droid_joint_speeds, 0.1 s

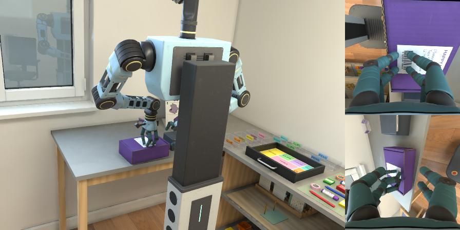R joints 12 43 -102 128 -41 -89 -82, 227 -96 943, 71 4 -71, -70 -4 -71, 69, tips 19 -43 131, 19 42 131, -19 42 131, -19 -42 131. L joints 42 12 -89 86 42 -78 -98, 335 -19 871, 1 0 -100, 100 6 1, 14, tips 19 16 131, 19 -15 131, -19 -15 131, -19 16 131. Torso joints 888. Base. Camera -946 712 1542, 78 -53 -32, -53 -84 9

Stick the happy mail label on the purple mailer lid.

[-0.01, -0.01, -0.01, 0.00, -0.02, -0.01, 0.00, 0.38, 0.000, 0.000, 0.000, 0.000, 0.000, 0.000, 0.000, 0.000, 0.000, 0.000, 0.000, 0.000, 0.10, 0.53, 0.08, 0.79, 0.07, -0.28, 0.11, 0.40, 0.008, 0.100, -0.016, 0.000, -0.063, 0.001, 0.000, -0.062, 0.001, 0.000, 0.079, -0.016, 0.001, 0.000, 0.000, 0.00]
